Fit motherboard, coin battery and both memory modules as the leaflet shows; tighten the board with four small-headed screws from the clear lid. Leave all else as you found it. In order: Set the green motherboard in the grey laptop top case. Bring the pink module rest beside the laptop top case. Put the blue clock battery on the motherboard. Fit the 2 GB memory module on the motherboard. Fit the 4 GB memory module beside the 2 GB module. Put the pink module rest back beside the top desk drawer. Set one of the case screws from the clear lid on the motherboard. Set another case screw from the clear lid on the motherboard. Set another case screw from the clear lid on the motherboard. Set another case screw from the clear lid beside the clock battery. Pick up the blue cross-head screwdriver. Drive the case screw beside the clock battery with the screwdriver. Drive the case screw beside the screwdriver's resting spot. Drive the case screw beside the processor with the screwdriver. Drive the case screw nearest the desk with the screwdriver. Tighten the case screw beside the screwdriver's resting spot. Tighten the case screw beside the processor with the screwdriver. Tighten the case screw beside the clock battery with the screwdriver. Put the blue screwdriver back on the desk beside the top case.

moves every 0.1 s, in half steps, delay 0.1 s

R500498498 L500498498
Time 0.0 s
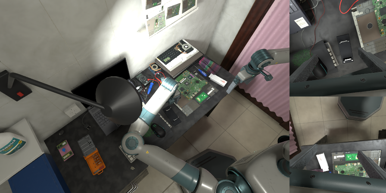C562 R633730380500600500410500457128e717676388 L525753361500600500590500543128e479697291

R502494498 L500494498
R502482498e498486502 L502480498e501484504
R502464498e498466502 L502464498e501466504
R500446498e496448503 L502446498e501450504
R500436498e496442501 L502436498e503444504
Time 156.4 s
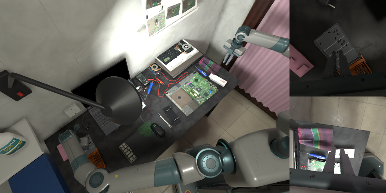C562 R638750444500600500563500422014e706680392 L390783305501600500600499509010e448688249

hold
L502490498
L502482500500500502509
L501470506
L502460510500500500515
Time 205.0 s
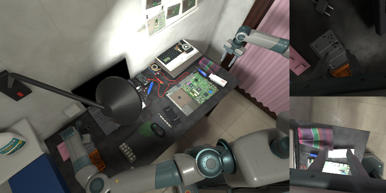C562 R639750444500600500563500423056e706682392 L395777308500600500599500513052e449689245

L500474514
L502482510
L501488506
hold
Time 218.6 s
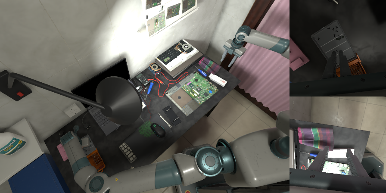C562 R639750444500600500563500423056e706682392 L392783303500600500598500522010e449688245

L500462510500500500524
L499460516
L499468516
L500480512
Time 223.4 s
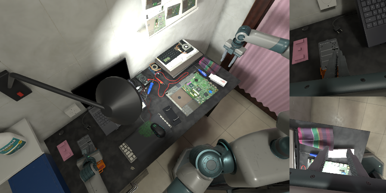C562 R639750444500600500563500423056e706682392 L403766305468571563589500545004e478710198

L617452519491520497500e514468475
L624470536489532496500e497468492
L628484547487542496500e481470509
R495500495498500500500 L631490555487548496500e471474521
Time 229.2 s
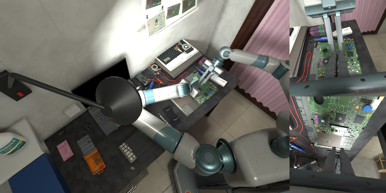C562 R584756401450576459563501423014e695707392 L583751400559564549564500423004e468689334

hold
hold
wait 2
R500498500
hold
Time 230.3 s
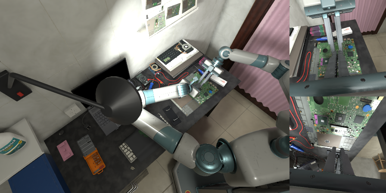C562 R584756401451577459563500423011e694707392 L583752400559564549564500423004e468689334

hold
R502498498500500500497
hold
hold
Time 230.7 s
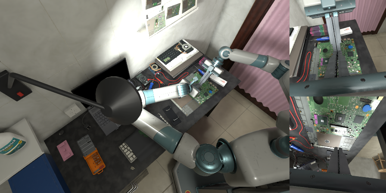C562 R584756401451577459564500423001e694707392 L583752400559564549564500423004e468689334

hold
L502498498500500500509
hold
hold
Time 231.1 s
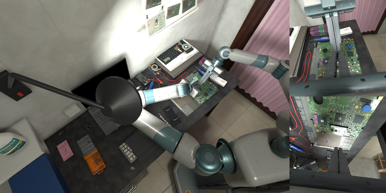C562 R584756401451577459564500423001e694707392 L583752400559564549564500423013e468689334

R500498498502500502507
hold
hold
R502498500500500500500
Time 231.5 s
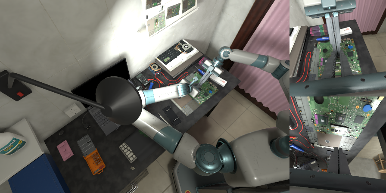C562 R584756401450577460564501423002e695707392 L583751400559564549564500423013e468689334

hold
hold
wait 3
R502500498493500507500
R502502498487500517500
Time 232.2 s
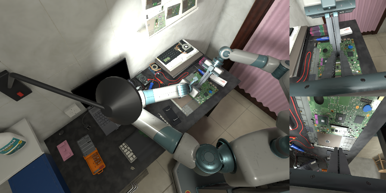C562 R584756401450577459564500423002e694707392 L583751400559564549564500423013e468689334

R502504498478500526500
R502504498475500533500
R499502496472502535500
R499502496470502538500
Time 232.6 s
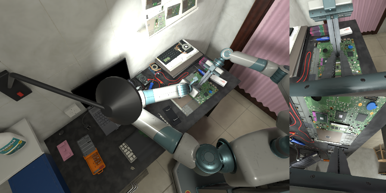C562 R584756401439562450564500423002e696715389 L583751400559564549564500423013e468689334

R497500494470500538500
R495498493472500535500e485564474
R495496493475500531500e482550479
R495496495480500524500
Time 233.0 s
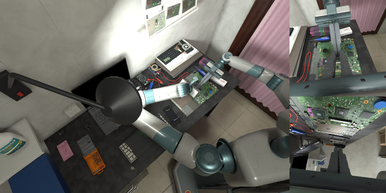C562 R583757400428537441563500423002e696728384 L583751400559564549564500423013e468689334

R499496496488500514500
R499498496
hold
hold
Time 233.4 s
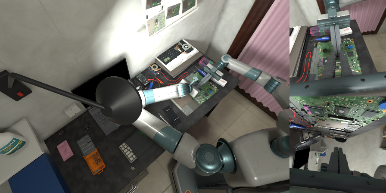C562 R582756400425526439563500423002e695733382 L583751400559564549564500423013e468689334

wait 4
L502498498500500500496
hold
hold
L502498498500500500497
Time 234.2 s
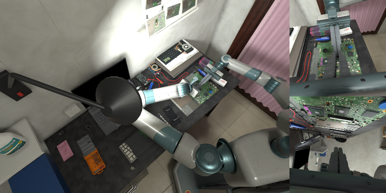C562 R582757400425526439563500423002e694733382 L583751400559564549564500423009e468689334

hold
hold
R500498498
L502500498500500500497
hold
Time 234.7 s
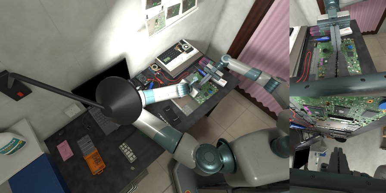C562 R582757400425526439563500423002e694733382 L583751400559564549564500423004e468689334

hold
R500498498500500500512 L502498498500500500505
hold
R502498498
hold
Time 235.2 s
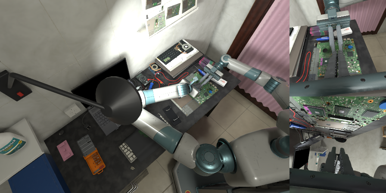C562 R582757400426526439563500423014e694733382 L583752400559564549564500423004e468689334

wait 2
R504500499
R507504503500500502507
R511506506
R516504509500500500528
R518500513 L502500498494496499500
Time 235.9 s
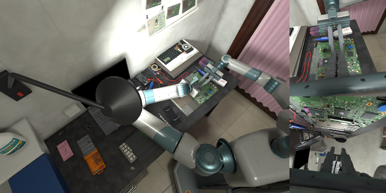C562 R583757400425526439563500423021e694733382 L583751400559564549564500423004e468689334

R521494515500500500508 L502500498486490500500
R516494511 L502500500469478499500
R514494508 L500502500453464500500
L500502502443452502500
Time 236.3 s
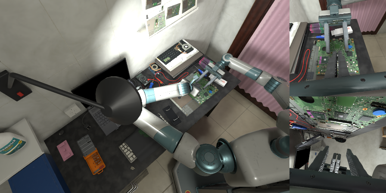C562 R586757403425526439564500423056e695733382 L583752400557568547568493427004e469687336

R504496501 L500502500438444505500
L500502500438438507500e564456564
L500502498441436510500
L500500498445432513500
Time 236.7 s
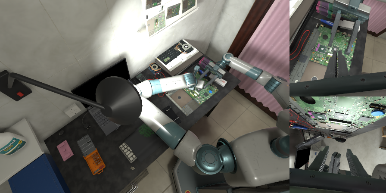C562 R587757404425526439564500423056e695732382 L583753401542584535587472460004e477681345

L500498498450430515500
L497498496454428518500e581462557
L497498496457428522500
L497498496462428525500
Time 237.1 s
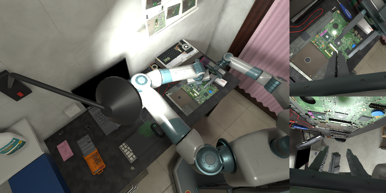C562 R587757404425526439564500423056e695733382 L583753401523595519596475510004e490674356

L498498498468432524500
L498498498477444520500
L498496498484462515500
L498496498493480509500
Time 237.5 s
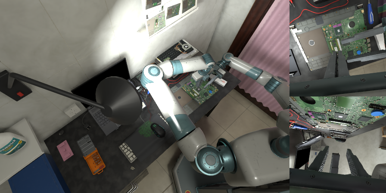C562 R587757404425526439564500423056e695733382 L582753401504600503585495553004e504669363

hold
L500498498500498502500
hold
hold
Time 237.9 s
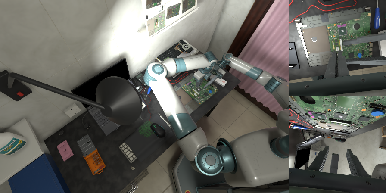C562 R587757404425526439564500423056e695733382 L582753401500600500580500560004e507668365

R509494507
R523490516
R542484531503500495500
R558482543509500490500e515460516
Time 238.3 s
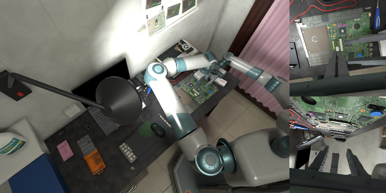C562 R589756405425526439563500423056e696732382 L582753401500600500580500560004e507668365

R566484552517500481500e520438523 L502500500
R568488553525500469500 L505502505
R570494551534500460500 L516510522
R570496551539500453500 L529518540
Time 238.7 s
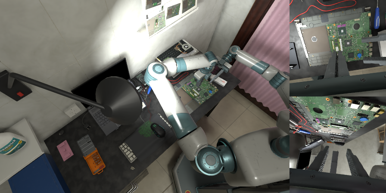C562 R600754414429539442563500423056e700723386 L583753401500600500580500560004e508668365

R570496553540500450500 L543528560
R570494555540500450500 L553532574e579532533
R572494555542500450500 L557536582e589536533
R572492555542500450500 L557536586e595536530
